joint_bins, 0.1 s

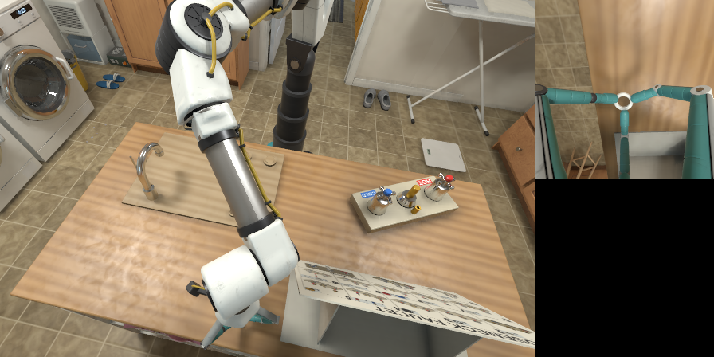R joints 61 97 -96 70 107 -59 -106, 217 -844 12, 0 0 -100, 29 96 0, 24, tips 0 -18 166, 16 9 167, -16 9 166. Torso joints 428. Base. Camera 290 -921 698, -23 54 -81, 89 45 5

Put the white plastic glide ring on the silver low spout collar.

134 137 126 145 120 127 138 13 128 128 128 128 128 128 128 128 128 128 128 128 128
